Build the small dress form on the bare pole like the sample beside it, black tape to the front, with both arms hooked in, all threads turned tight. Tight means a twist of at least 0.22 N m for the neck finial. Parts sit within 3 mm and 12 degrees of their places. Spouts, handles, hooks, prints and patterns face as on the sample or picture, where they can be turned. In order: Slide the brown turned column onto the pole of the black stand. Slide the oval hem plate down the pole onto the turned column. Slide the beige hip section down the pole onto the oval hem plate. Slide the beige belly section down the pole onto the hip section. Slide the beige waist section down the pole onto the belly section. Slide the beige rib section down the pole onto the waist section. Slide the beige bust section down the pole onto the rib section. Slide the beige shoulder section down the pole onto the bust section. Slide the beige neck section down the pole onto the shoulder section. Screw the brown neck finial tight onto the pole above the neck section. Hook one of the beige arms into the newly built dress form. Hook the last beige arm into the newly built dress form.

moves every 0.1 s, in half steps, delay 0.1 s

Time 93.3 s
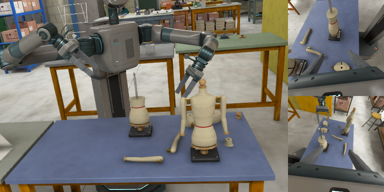C521 R435587567567574499498500400108e320570603 L540647609442581489482500598101e596589698

L667566534499470498500
L665568534499470498500
L655568532500472497500
L639568529502474499500
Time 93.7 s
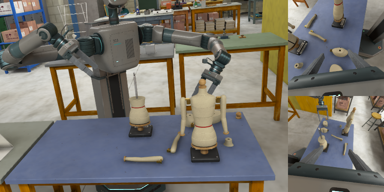C521 R435587567567574499498500400108e320570603 L566658614444580480466500594101e601594711

L611564524502480499500
L586560519e497520505
L552552512499492498500
L525542505
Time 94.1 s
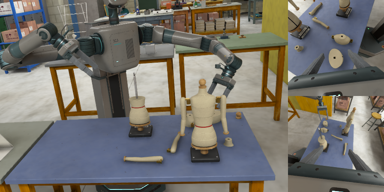C521 R435587567567574499498500400108e320570604 L584668617446581475457499590101e601599716

R500498503 L507526502
L501514502
hold
hold
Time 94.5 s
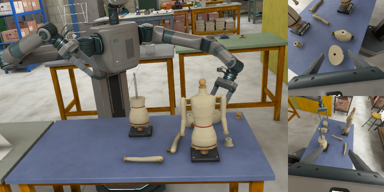C521 R435587566567574499498500400108e320570603 L586673617447581474455500590101e601601716

hold
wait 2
L494516500
L490536498
L485554494500502500500
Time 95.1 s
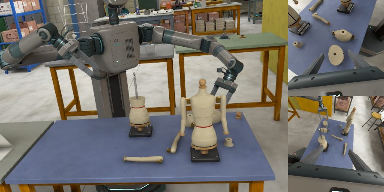C521 R435587567567574499498500400108e320570603 L586674617447581474455500590101e600601716

L484562493
L486556493
L488546495
L493526498
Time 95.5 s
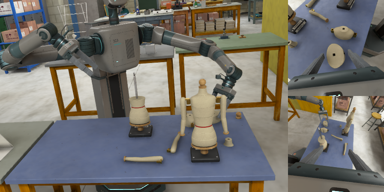C521 R435587566567574499498500400108e320570603 L583683616447581474456500590101e598606713

hold
hold
L500500503500500500464
hold
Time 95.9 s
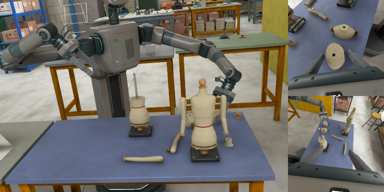C521 R435587567567574499498500400108e320570603 L583686615447581474456500590101e597608712

hold
hold
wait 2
L498476501
L498448501
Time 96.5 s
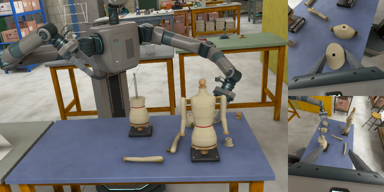C521 R435587566567574499498500400108e320570603 L583686615447581474456500590076e597608712

L490406501
L477374501500502500500
L453352497500508500500
L432344494500514500500e515424493
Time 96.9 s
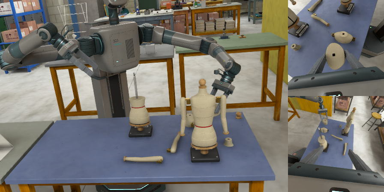C521 R435587567567574499498500400108e320570603 L581672615447581474456500590076e600602714

L410346492501520502500e508426478
L394352489501522502500e502430465
L380360488500524503500e496434459
L373366489498524501500e492438450
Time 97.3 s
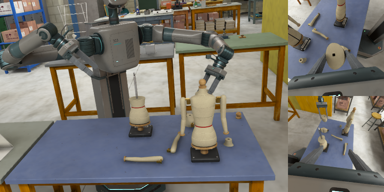C521 R435587566567574499498500400108e320570603 L567648613445581480465500594076e602591713

L370368489498524501500
L368370489500524500500
L369372487501524502500
L369372487501524502500
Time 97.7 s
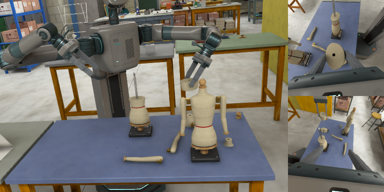C521 R435587566567574499498500400108e320570603 L547628611443581487478500598076e600580705

L368374489500524503500
L366374490498524501500e454428414
L362380488498524501500
L356388488500524500500
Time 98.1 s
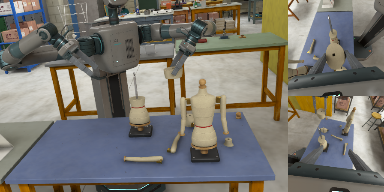C521 R435587566567574499498500400108e320570603 L526608608442581495491500600076e595570693

L348404484500524500500
L342420484500524500500
L345446484498522501500
L355468486498518501500e421470418
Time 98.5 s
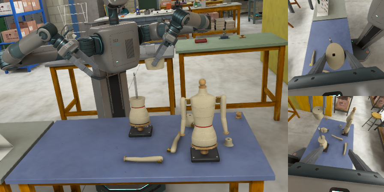C521 R435587566567574499498500400108e320570603 L502594605442581503504500600076e584560677

L375488488e432484432
L396500491498506501500e442494444
L421504493e457502458
L445506497e468500472
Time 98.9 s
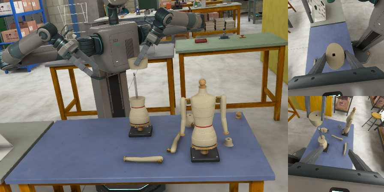C521 R435587566567574499498500400108e320570603 L482592603442581506511500599076e573556666

L467504499
hold
hold
hold
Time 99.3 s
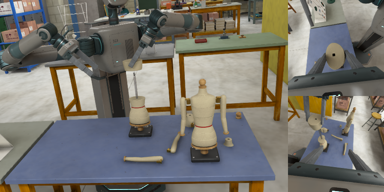C521 R435587566567574499498500400108e320570603 L477593602442581506511500599076e569556663

hold
L503500503
L503504503
L503510503500502500500
L501512502
L500514503
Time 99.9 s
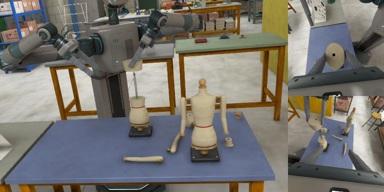C521 R435587566567574499498500400108e320570603 L477594602442581506511500599076e569556663

L500512503
L501512504500500500500
L501512504
hold
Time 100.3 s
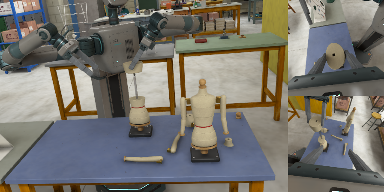C521 R435587566567574499498500400108e320570603 L477596602442581507512500599076e569558662

hold
hold
hold
L500510503
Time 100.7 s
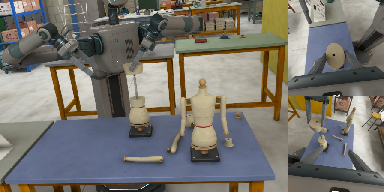C521 R435587566567574499498500400108e320570603 L477597602442581507512500599076e569559662

L500522503
L500534503
L501544502
L503560503
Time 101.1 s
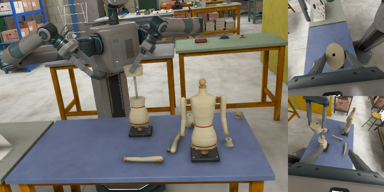C521 R435587566567574499498500400108e320570603 L477601602442581507512500599076e570561662

L501580504
L500604503
L500616503
L500614503
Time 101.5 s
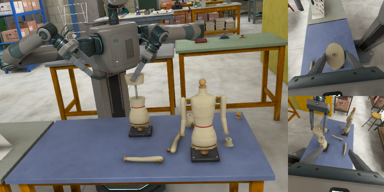C521 R435587566567574499498500400108e320570603 L477614602442581507512500599076e571568662

L500602503e499558498
L498578504
L500556503
L500532503
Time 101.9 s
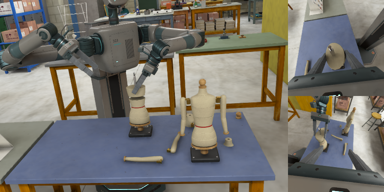C521 R435587566567574499498500400108e320570603 L477630602442581507512500599076e571578662

L500516503
hold
hold
hold
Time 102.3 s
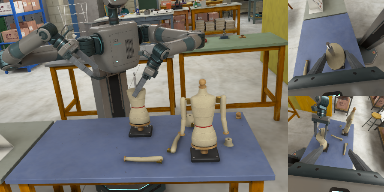C521 R435587566567574499498500400108e320570603 L477633602442581507512500599076e571580663

L500498503500500500521
hold
hold
hold
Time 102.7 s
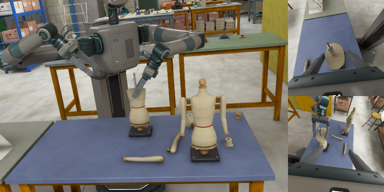C521 R435587566567574499498500400108e320570603 L477633602442581507512500599097e571580663

L508490504
L521476500
L544460502
L568450503
L590456508500488500500
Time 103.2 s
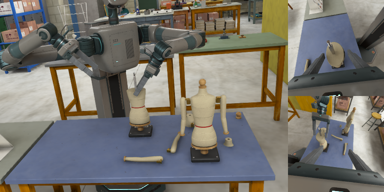C521 R435587566567574499498500400108e320570603 L481630602442581507512500599097e572579663

L607474515500472500500
L613500520500452500500
L611524524500436500500
L606542526500426500496e585504622
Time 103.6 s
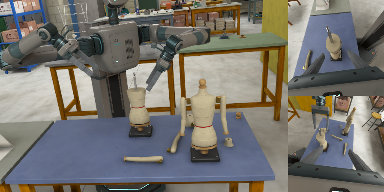C521 R435587566567574499498500400108e320570603 L497626603441581497495500600097e582576674

Re502498499 L600556529500422500500e575502620
L595562530500422500500
L591568531500422500500
L591570531500422500500
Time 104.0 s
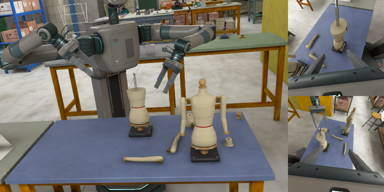C521 R435587567567574499498500400108e320569604 L513635607448581474455500589093e595577693

L592572532498420501500
L591574533498420501500
L591574533498420501500
L591574533500420500500
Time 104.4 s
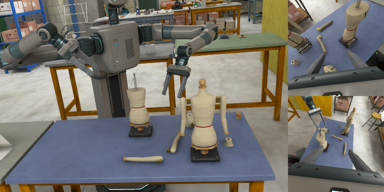C521 R435587567567574499498500400108e320570604 L527647612464581454422500562093e602579709

L590576532500420500500
L584572529500424500500e503576550
L577570524498430501500e497570537
L566566520497442500500e492564525
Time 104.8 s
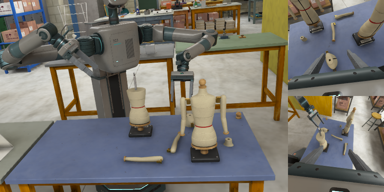C521 R435587566567574499498500400108e320570604 L541659616486581444403500524093e603590719

L554566515499454498500
L538558508500468500500
L524548501500480500500
L512532498
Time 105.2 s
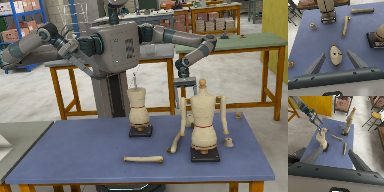C521 R435587566567574499498500400108e320570603 L549670618500581441400500500093e602600723

L504518499
hold
hold
L500500503
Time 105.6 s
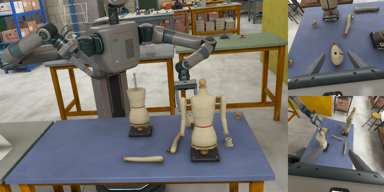C521 R435587566567574499498500400108e320570603 L550673618501581441400500497093e601603723

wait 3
L500514497
L499530493
L500550487
L501558486e487534488
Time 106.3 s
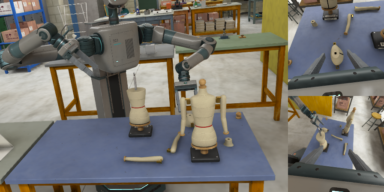C521 R435587567567574499498500400108e320570603 L550675617501581441400500497093e601604722

L503562485e485532482
L501560486
L500550487
L501540492
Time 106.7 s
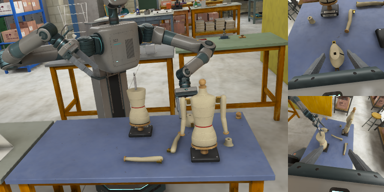C521 R435587566567574499498500400108e320570603 L550684614501581441400500497093e599610720

L500522494
hold
hold
L500500503500500500464
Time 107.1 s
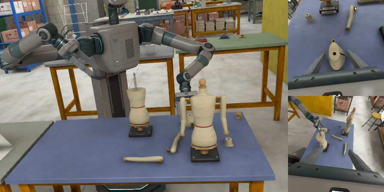C521 R435587566567574499498500400108e320570603 L550689613501581441400500497093e597613719

hold
hold
hold
hold
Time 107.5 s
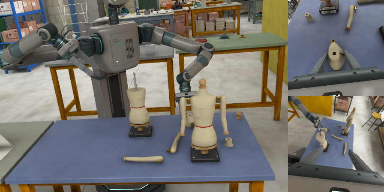C521 R435587566567574499498500400108e320570603 L550689613501581441400500497068e597613719

hold
L500476503
L498452501
L494412500500502500500e516448491
L486382499500508500500e521426488
L472356495500526500500e526396484
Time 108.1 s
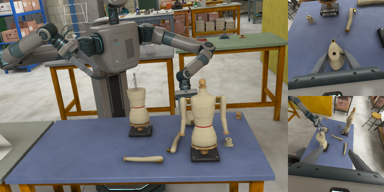C521 R435587566567574499498500400108e320570603 L550684613501581442400500497068e598610719

L455342493500544500500e527378485
L440338491500562500500e523368484
L427338491500574500500e513364476
L419340490498580501500e505372472
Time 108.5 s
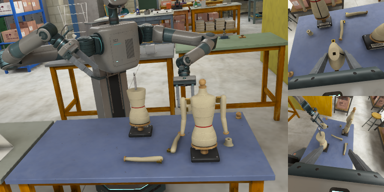C521 R435587566567574499498500400108e320570604 L544661612491581443401500516068e602593717

Re503494500 L412340488498582501500e495382460
L407342489498584501500e486400449
L404344489498584501500e477418436
L403344490500584503500
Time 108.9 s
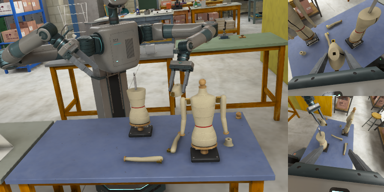C521 R435587567567574499498500400108e320569604 L532637610468582452417500556068e602574711

L401346491500584503500
L394352492500584503500
L386362492498584501500
L376380489498582501500
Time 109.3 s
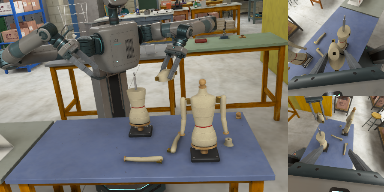C521 R435587566567574499498500400108e320569604 L517614608450582471450500587068e597564698

L368400486498580501500
L367430484500572503500
L371458483500560503500e397484380
L388482485498542501500e413496406
